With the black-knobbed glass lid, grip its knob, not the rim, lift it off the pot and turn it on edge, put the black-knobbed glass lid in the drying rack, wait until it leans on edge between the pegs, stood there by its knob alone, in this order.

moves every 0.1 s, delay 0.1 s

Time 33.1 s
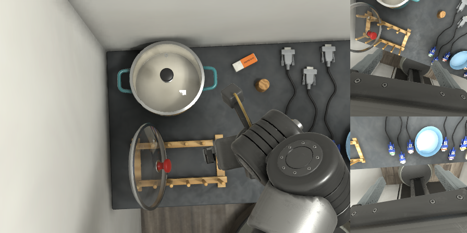C586 R597680239500600500598500519110e651581210 L530680251500600500598500519110e507599194

hold
R504500501 L498502502501500501500
R510500502 L496504505504499501487
R519500504 L491509510508498503500
R528499505 L485514516511497504460
R535499507 L479519523514496505463e482518500
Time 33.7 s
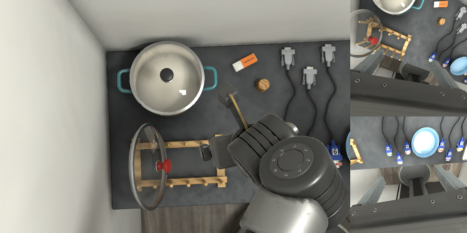C586 R602680240500600500598500519110e654580210 L527683254497600508598502521099e505600193

R539500508 L474522528517494506468e479524501
R538501508e534499509 L469526532518494507500e478531503
R536500508e536503513 L466528534518494507500e478537505
R530500507e529503510 L466528535518494506500e478540504
R521500505e519502506 L469526533518493505500e482536503
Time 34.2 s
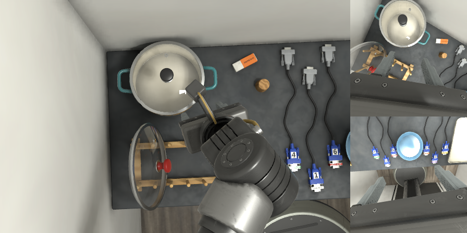C586 R622680244500600500598500519110e671579214 L513696270484592535595504532060e494614195

R512500501e511501503 L472523528518493505500
L477519522517494505500e487530500
L483515516513496504500e488528499
L489510511509497503500
L495504506506498501500
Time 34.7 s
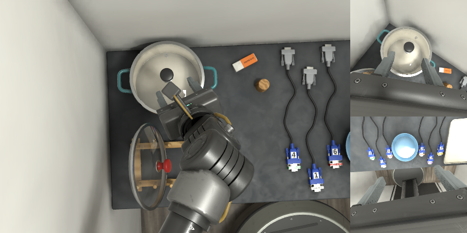C586 R626680245500600500598500519110e677579215 L501707283473578556591501542060e487631196

R501500500 L498501502
L500500500
hold
hold
L499502502
L498505504500500501496
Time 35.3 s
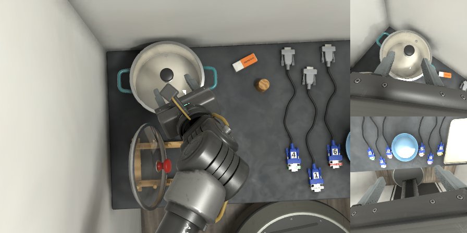C586 R626680245500600500598500519110e677579215 L500707284472576559590500543060e486633196

L497510507
L495514511500500500489
L494517513
L494517513501501500497
L495514511
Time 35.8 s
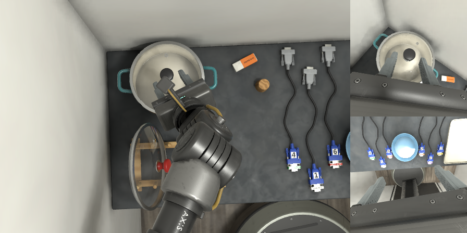C586 R626680245500600500598500519110e677579215 L498713288472576559590500543049e487637198

L496509508
L498505504
hold
L500500500
L500500500500500500460
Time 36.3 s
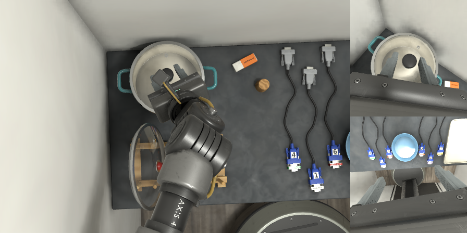C586 R626680245500600500598500519110e677579215 L496718292472575560591500542046e488641200

L500500500500500500460
L500500500500500500460
L500500500500500500467
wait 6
L500493499
L501486499499500501500
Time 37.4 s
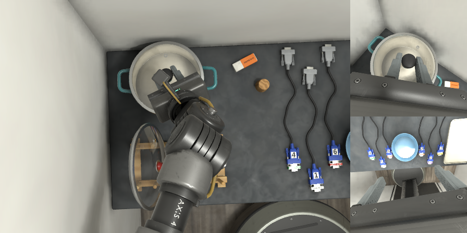C586 R626680245500600500598500519110e677579215 L496718292472575560591500542029e488641200

L506479495497503503500e504482500
L512476490495506505500e506477500
L516476486493509508500
L517479483490512509500
L517482483489513510500
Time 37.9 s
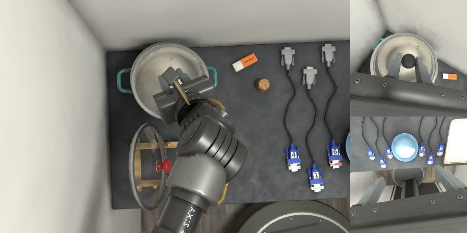C586 R626680245500600500598500519110e677579215 L501708287471578556594511532029e491631200

L516483483489513510500
L516484483489513510500
L516485483489513510500
L516486483489513511500
L515487484489513511500
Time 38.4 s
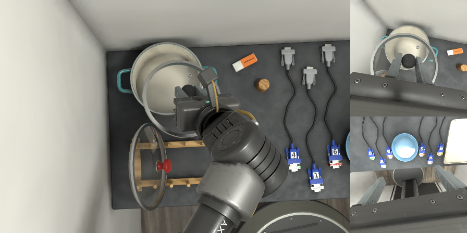C586 R626680245500600500598500519110e677579215 L508700279470582548595530508029e495623200

L513487484489513510500e516481503
L512488484489513510500
L511490484489512510500
L510491484489512510500e518482503
L509492485489513510500e521478501
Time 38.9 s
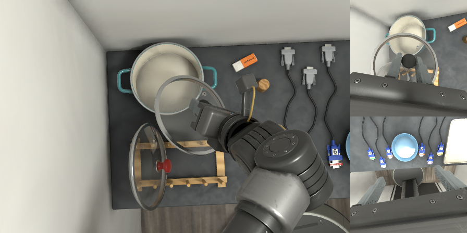C586 R626680245500600500598500519110e677579215 L515694271464585539586547479029e503614202

L508493485489513510500e519481501
L508494484489513510500e516487502
L508494484489513510500e519485502
L507496484490513511500e523482501
L507497483490512511500e522485501
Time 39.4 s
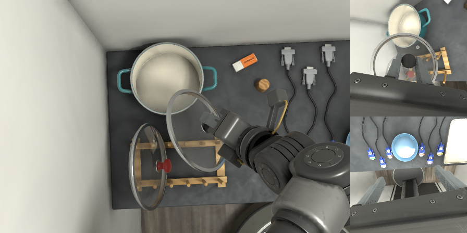C586 R626680245500600500598500519110e677579215 L519691262457584532568554450029e512605202

L507499482489512510500e518491502
L507500482489512510500e517492503
L507501482489513510500e524488502
L508502482489513510500e527487502
L508503482489513510500e524493504
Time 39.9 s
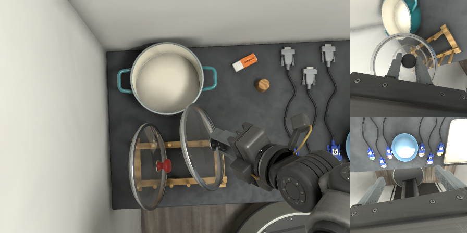C586 R626680245500600500598500519110e677579215 L522692253447580527540552425029e526597203

L508503482490512510500
L507505484491511509500
L506506486492509508500
L506507489494506505500
L505507493496504503500
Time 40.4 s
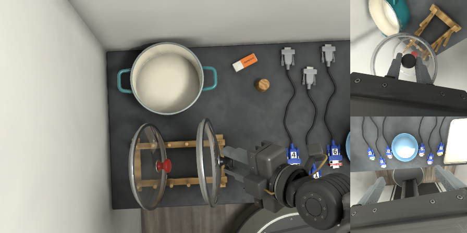C586 R626680245500600500598500519110e677579215 L526694245440576526517544412029e533597205

L502505496498502502500
hold
hold
hold
L501504500
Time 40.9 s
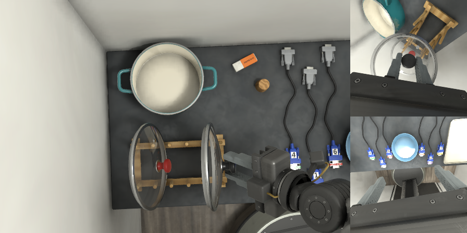C586 R626680245500600500598500519110e677579215 L527696243439575525513541410029e535598207

L501510500
L500519500501500501500
L499525500
L499528500
L500529500500500499500e503521513
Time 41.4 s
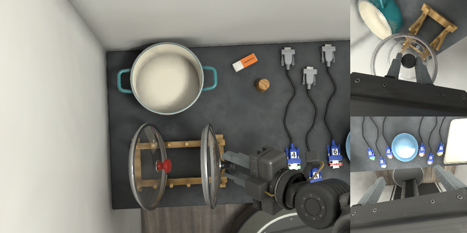C586 R626680245500600500598500519110e677579215 L527704243439575526513542410029e536604211

L499530499500500497500e497520510
L497527499500500496500e490519507
L497522499500500496500e489516505
L498517499501500497500e492512504
L499512499e496509504
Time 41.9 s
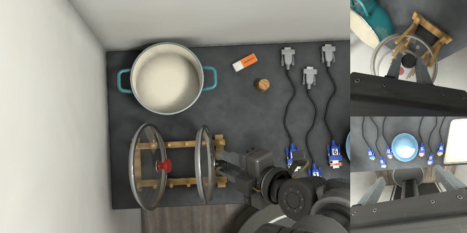C586 R626680245500600500598500519110e677579215 L526719243443578525515541410029e533615216

L500508499e499507503
L501504500e500504502
L501501500500500500500
hold
hold
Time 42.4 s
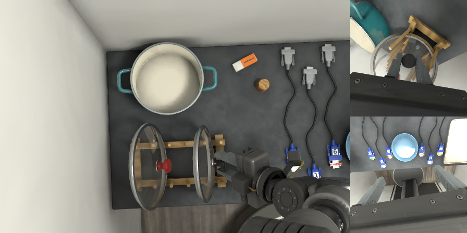C586 R626680245500600500598500519110e677579215 L525723243444579526516541410029e532618218

L500500500500500500517
hold
hold
hold
hold
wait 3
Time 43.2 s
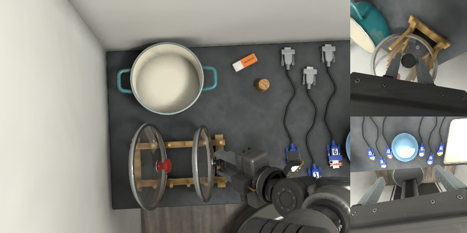C586 R626680245500600500598500519110e677579215 L525723243444579526516541410040e532618218

hold
hold
L503497499
L508493498
L515487498
L523479497
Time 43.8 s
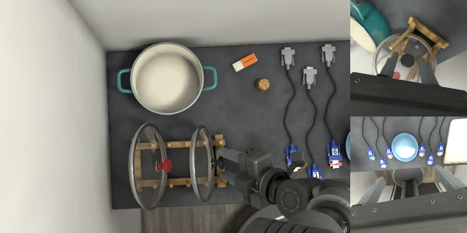C586 R626680245500600500598500519110e677579215 L527721242444579526516541410046e533617217

L527473496e523476493
L526470496
L521473497
L514480498
L507488499
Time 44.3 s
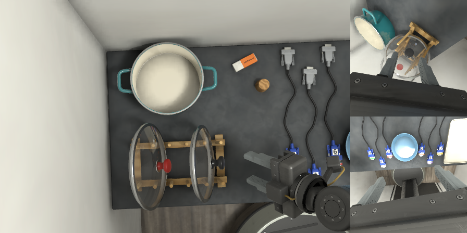C586 R626680245500600500598500519110e677579215 L540708240444579526516541410046e543606214

L503495500
hold
hold
hold
hold
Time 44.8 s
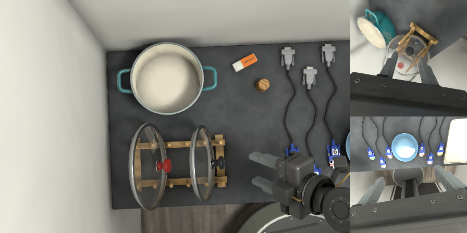C586 R626680245500600500598500519110e677579215 L541706240444579526516541410046e544604212

hold
hold
hold
hold
hold
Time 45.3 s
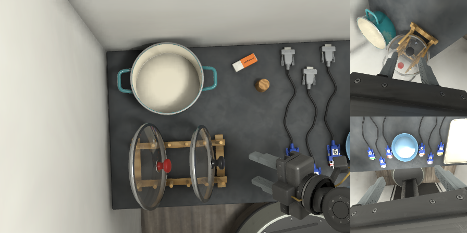C586 R626680245500600500598500519110e677579215 L541706240444579526516541410046e544604212

hold
hold
hold
hold
hold
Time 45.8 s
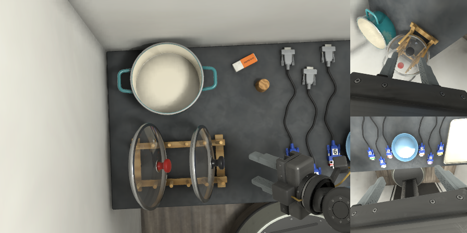C586 R626680245500600500598500519110e677579215 L541706240444579526516541410046e544604212

hold
hold
hold
hold
hold
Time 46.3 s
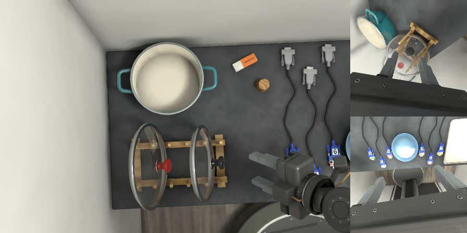C586 R626680245500600500598500519110e677579215 L541706240444579526516541410046e544604212

done
